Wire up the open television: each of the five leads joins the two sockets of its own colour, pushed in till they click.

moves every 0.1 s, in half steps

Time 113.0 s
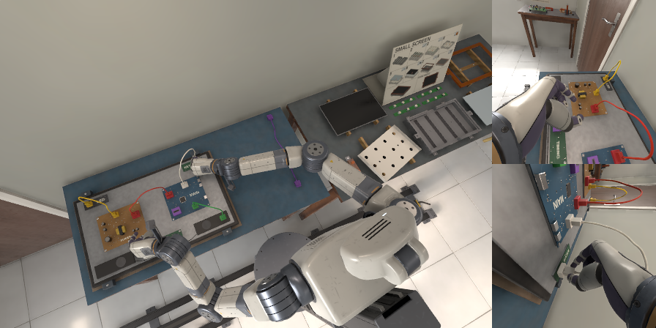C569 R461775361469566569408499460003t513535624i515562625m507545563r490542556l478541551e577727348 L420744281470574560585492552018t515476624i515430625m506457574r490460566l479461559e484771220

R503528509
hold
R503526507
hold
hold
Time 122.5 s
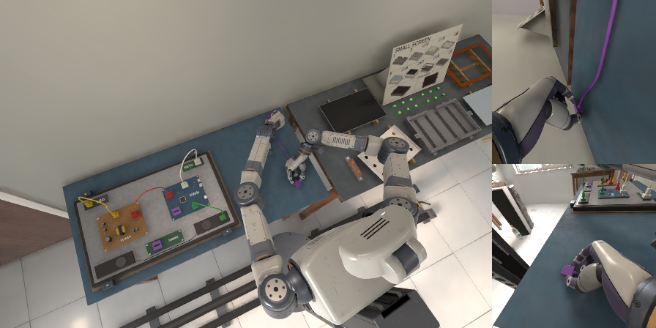C569 R575789343521575437405500469009t516530624i515565625m507543570r490540561l479540556e662737358 L548789425474566571406500466010t515472624i515436625m507456569r490460562l479461556e516735309

Rm500500497l500500498 Lm500500497l500500498
hold
Rm500500497r500501498l500501498 Lm500500497r500499497l500499498
R499496502 L500496500
R499490502 L500488500
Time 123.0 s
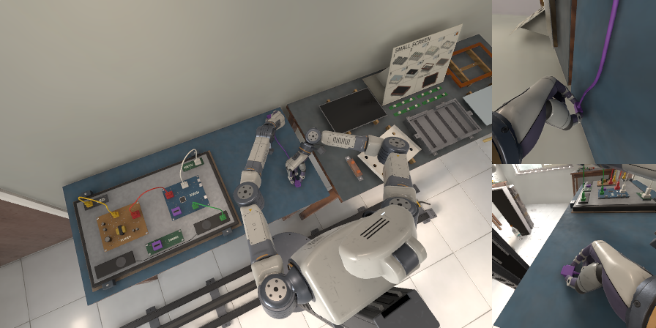C569 R575789343521575437405500469009t515530624i516565625m507543565r491541558l479540552e662737358 L548789425474566571406500466010t515472624i515436625m507456565r490459557l479460552e516735309

R499478502503500502500t501519494i502481494m500501498r499501499l500501499 L500474500499498497500i503519493m500499498r500499499l500499499
R500466500506500502500 L499456497499492490500
R500452500513502502500 L499440497499482480500
R500440500519502503500i503481494m500501499r500501499l500501499e522460507 L502428497497474469500t502480494r499499499l500499499e458470498
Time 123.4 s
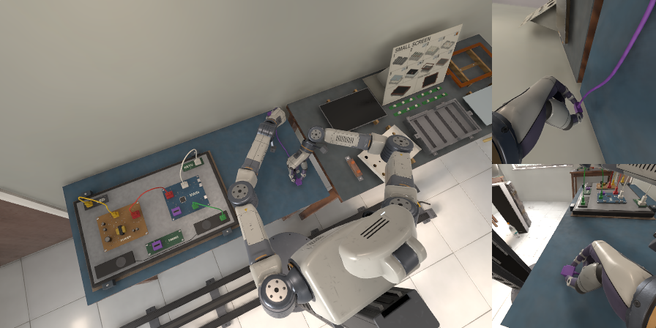C569 R575782344520579442405501470010t515530624i515565625m507544563r490542557l478541552e664734358 L548780425475569568409508458011t515472624i515437625m507455563r490459557l478459551e510732309

R499434502524504504500 L502422497494464459500
R500434500528504505500 L501422498492454451500
R500434500531504504500 L499424497494446448500e480500494
R500432500533504505500 L494424494495442446500e480494494
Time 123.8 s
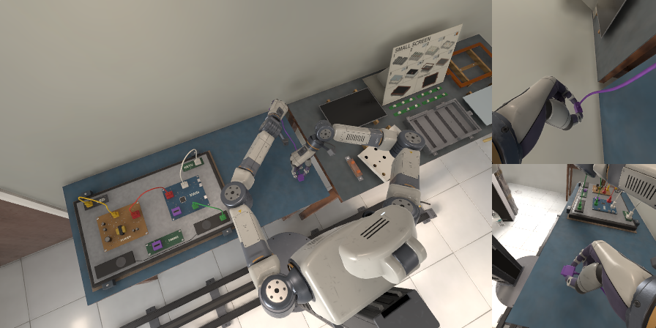C569 R575769344516590458404504473010t515530624i515565625m507545562r490542556l478542551e669725359 L549765424479579557434531432011t515472624i515436625m507455563r490458556l478458551e505730308

R501432503534504506500 L487422487497440447500e475488495
R500436507534504506500 L473430475497438450500e473498489
R500442517534504506500 L462438463501436452500e472514484
R501448527533504508500 L447444450501434455500
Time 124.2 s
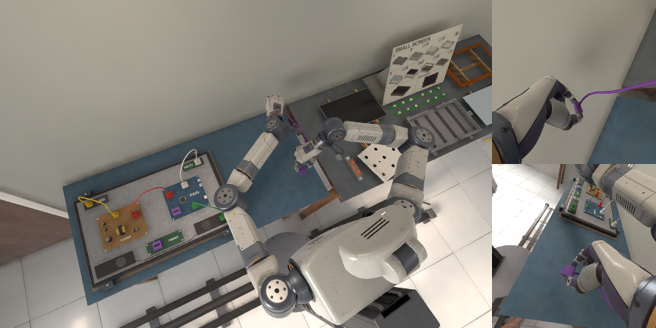C569 R575757347511597481403506477010t515530624i515565625m507545562r490542556l478542551e673718359 L543751418484586549481546413011t515472624i515436625m507455563r490458556l478458551e499730306

R503454538533506508500 L439448440503432456500
R503458550535506509500 L435448435505432457500
R504462555535506509500 L435452432505432460500
R503464560535504509500 L435452432507430461500e495520487
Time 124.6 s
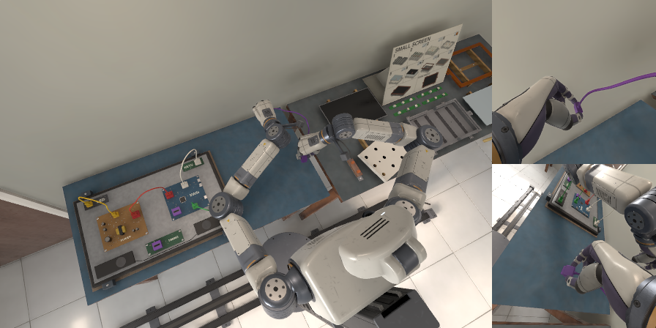C569 R575749357505600501402505481010t515530624i515565625m507545562r490542556l478542551e676713358 L532742406488588546528548417011t515472624i515436625m507455563r490458556l478458551e495736301

R505466561533504508500 L434454434507430461500e499510494
R505468561533506508500 L434452434507430461500
R504470558532506510500 L438456434507434464500
R503474550528504509500 L448462441507442468500
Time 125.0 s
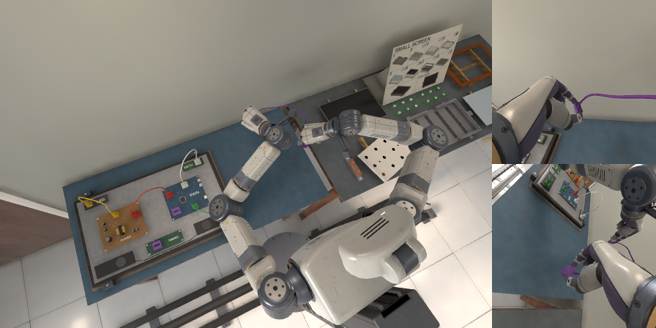C569 R576742371499597526401502486010t515530624i515565625m507545562r490542556l478542551e679710357 L517731391489588547577537449011t515472624i515436625m507455563r490458556l478458551e495739299

R504480541522502507500 L458470455505454475500
R502486530517502504500 L470478470502466482500
R501492520511502502500 L483488482501480488500
L493496493
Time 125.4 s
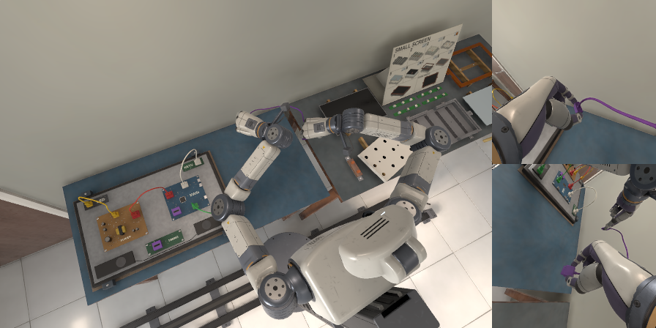C569 R576739377496593535401501488010t515530624i515565625m507545562r490542556l478542551e680710356 L512727385490588547590528467011t515472624i515437625m507455563r490458556l478458551e497739300

R502498501502500501500 L498500499498498499500
hold
R500500500
hold
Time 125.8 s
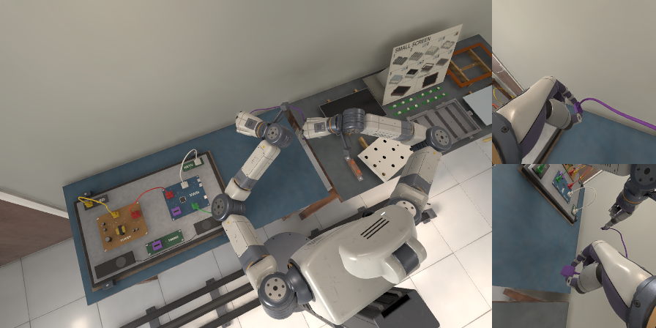C569 R576739377496593536401501488010t515530624i515565625m507545562r490542556l478542551e681710355 L512727385490588546590528467011t515472624i515437625m507455563r490458556l478458551e497739300

B500500501
B500502509
B501506525
B501510543
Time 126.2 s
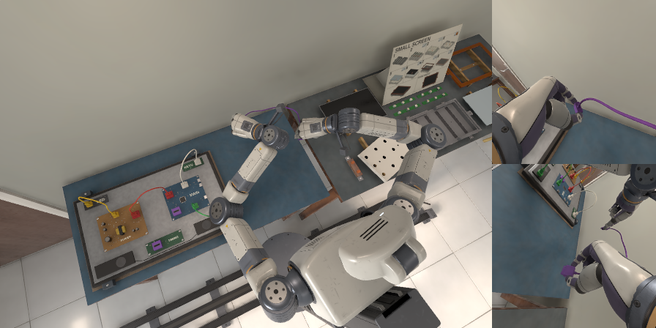C569 R569739376494593536401500483010t515530624i515565625m507545562r490542556l478542551e676710358 L505727381487588546592528471011t515472624i515437625m507455563r490458556l478458551e494738297

B501513556
B502514561
B503514560
B503512551
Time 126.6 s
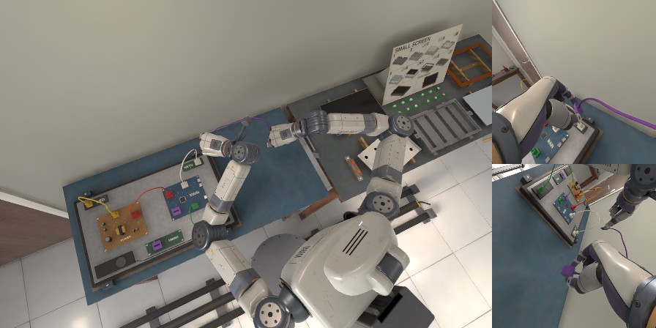C569 R540739367488593534406501466010t515530624i515565625m507545562r490542556l478542551e650710369 L475727361480588543595528488011t515472624i515437625m507455563r490458556l478458551e481739277

B503507535
B501503516
Lt503479494i503518494r500499500
hold
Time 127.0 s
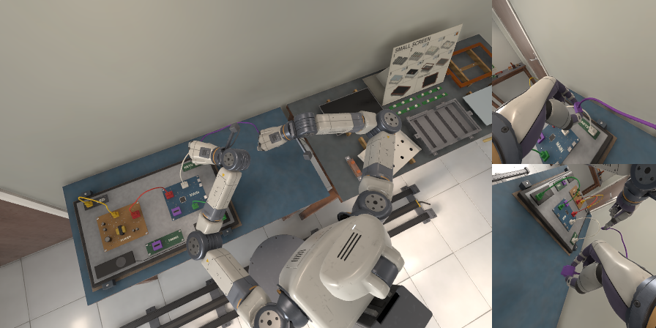C569 R533739365487593534408501462010t515530624i515565625m507545562r490542556l478542551e639710372 L469727356478588542596528492011t515471624i515436625m507455563r490458556l478458551e477739270

hold
hold
hold
hold
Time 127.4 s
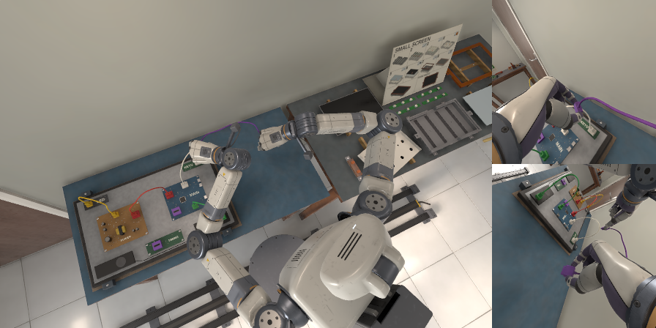C569 R533739365487593534408501462010t515530624i515565625m507545562r490542556l478542551e640710372 L469727356478588542596528492010t516471624i515436625m507455563r490457556l478458551e477738270

hold
hold
hold
hold
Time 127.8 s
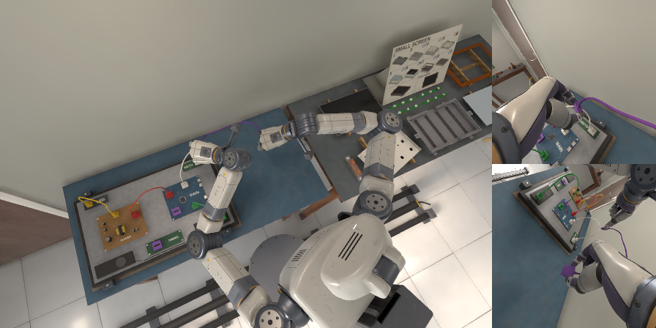C569 R533739365487593534408501462010t515530624i515565625m507545562r490542556l478542551e640710372 L469727356478588542596528492010t516471624i515436625m507455563r490457556l478458551e477738270

R489500494501500502500 L495502488502498499500
R477498486503500503500 L488506474504496499500
R457498474505500503500 L475512450506492498500
R439498466508500503500 L465518432507490496500
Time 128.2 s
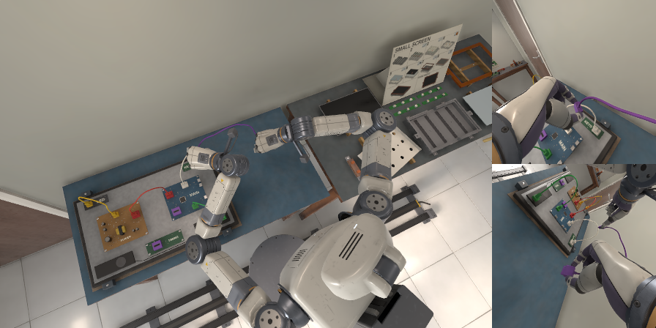C569 R528739362485592536408500462010t515530624i515565625m507545562r490542556l478542551e635711373 L466728350477587544596527496010t516471624i515436625m507455563r490457556l478458551e475741266

R421496454510500505500 L455522414509486495500
R410496448512502508500 L449526401510484494500e468542417
R405496445512502508500 L448528394513484494500e469542405
R405496445512500508500 L448528394513484494500e476542402
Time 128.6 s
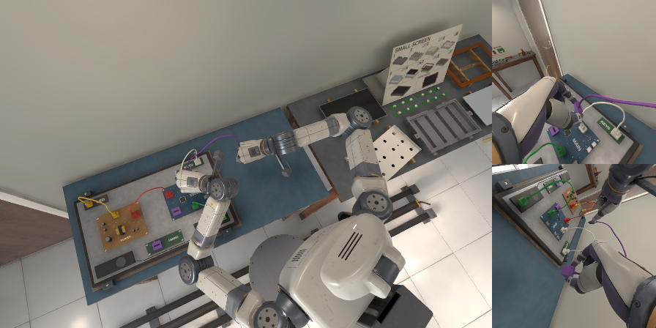C569 R512738353482589542407499463010t515530624i515565625m507545562r490542556l478542551e615714377 L457733333476585548597524507010t516471624i515436625m507455563r490457556l478458551e470750251

R404496443512500508500 L448530394512484492500e483542398
R405496445512500508500 L448530397512484492500e489536399
R405496445512500508500 L448530394512484492500e494534392
R406496446512500508500 L448530397513484494500t501480493i503519493e500530389
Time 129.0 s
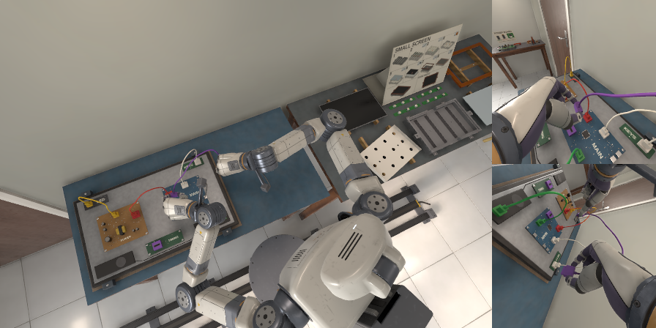C569 R490737341477584550407497462010t515530624i515565625m507545562r490542556l478542551e591715374 L446739309475581553596517521010t516471624i515436625m507455563r490457556l478458551e467757230

R405496445513500510500 L450532396512484492500e506524384
R405496445513502510500 L450534396512484492500e513520380
R406496446512500508500 L449536398512484492500e522516378
R406496446512500508500 L451542400512486492500e529512377
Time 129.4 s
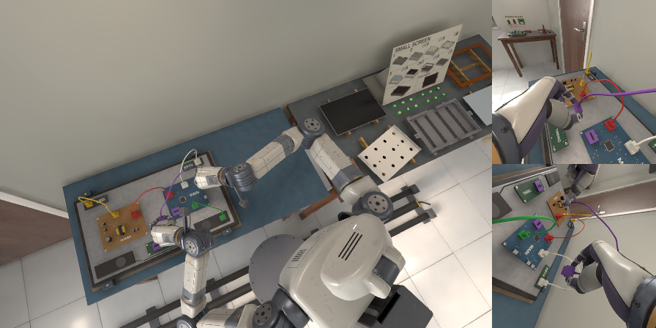C569 R473736332474578556407495463010t515530624i515565625m507545562r490542556l478542551e570715366 L437745291473578557595510531010t515471624i515436625m507455563r490457556l478458551e470762206

R406496446512500508500 L454550407512486492500e537506381
R406496446511500509500 L458558415510488494500
R416496451511500509500 L466568429507490496500
R428498459509500508500 L474576446506494498500
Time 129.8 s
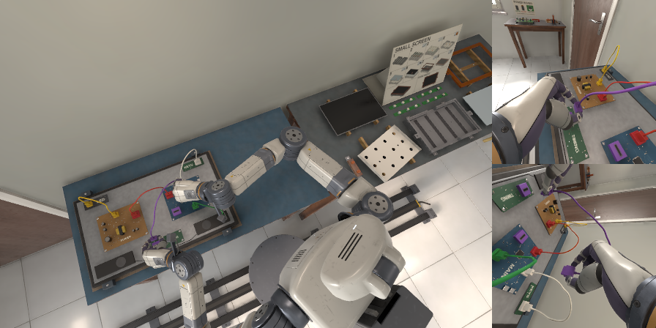C569 R453735321469572563407493463010t515530624i515565625m507545562r490542556l478542551e553714355 L428758273472575560592503539010t515471624i515436625m507455563r490457556l478458551e478763184

R448498471508500506500t502520494i503480494r500501500 L483574465
R466500482 L490566479502498499500
R485500492 L495546491e520504480
R495500497e495492497 L500528497
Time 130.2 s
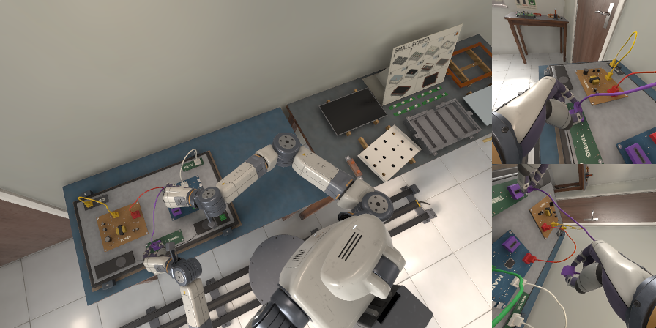C569 R447735317468569565408493463010t515530624i515565625m507545562r490543556l478542551e547713348 L426770269472574561592502540010t515471624i515436625m507455563r490457556l478458551e486764176

Rt502521493
Ri503479493 L500502500
R501500502
hold
hold
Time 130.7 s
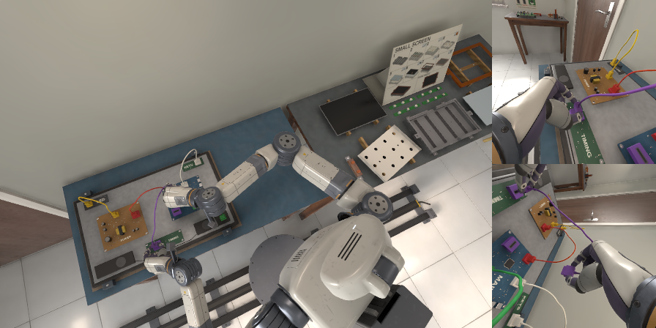C569 R447735317468569565408492462010t515530624i515566625m507545562r490543556l478542551e547712348 L426771269472574561592502540010t515471624i515436625m507455563r490457556l478458551e486764175

hold
L501504502502500499500
L500508503
L500510503502500499500
L500508500502500499500
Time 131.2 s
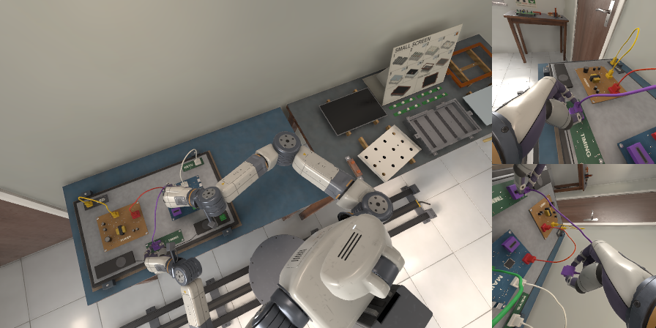C569 R447735317468569565408492462010t515530624i515566625m507545562r490543556l478542551e547712348 L426772270472574561592501540010t515471624i515436625m507455563r490457556l478458551e487765175

L500508500
L500506500
L500506500
L500506500
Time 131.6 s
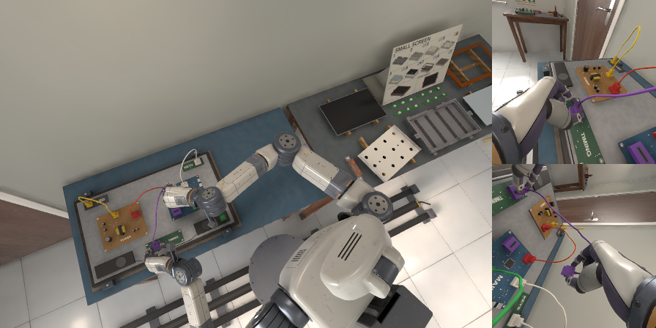C569 R447735317468569565408492462010t515530624i515566625m507545562r490543556l478542551e547712348 L426773270472574562592501540010t515471624i515436625m507455563r490457556l478458551e487765175

L500506500
hold
hold
hold
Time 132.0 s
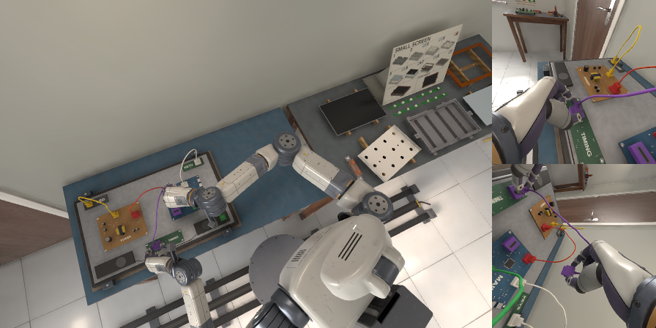C569 R447735317468569565408492462010t515530624i515566625m507545562r490543556l478542551e547712348 L426773270472574562592501540010t515471624i515436625m507455563r490457556l478458551e488765175

L500508500t503471488i505528488
L501512502500502500500t504467485i506533485
L501514502t504465485i506534484
L501516502500504500500i505535483
